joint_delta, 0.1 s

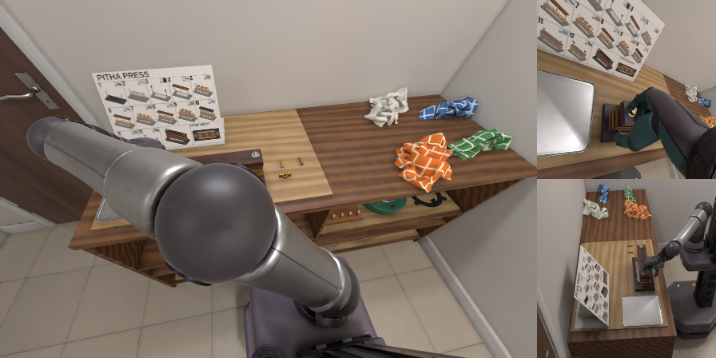R joints -78 30 -29 74 -24 74 85, 426 399 174, 0 -1 -100, 90 -44 0, 28, tips 15 17 125, 15 75 125, 7 43 74, -10 40 66, -21 39 60. Torso joints 542. Base. Camera 14 143 599, 60 -11 -79, -17 -98 0

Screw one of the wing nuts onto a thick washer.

R529491496515501472474500t500499500i500500500m500500500r500500500l500500500 B500500500
